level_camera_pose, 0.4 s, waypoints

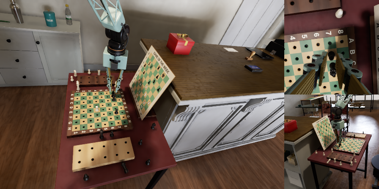R -69 568 680, 0 100 1, 100 0 3, 22. Base. Camera 662, 12 65 75, 98 -19 0
R483642420500600501600500503022 B500500500

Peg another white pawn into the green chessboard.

R486639443500600500600500492029
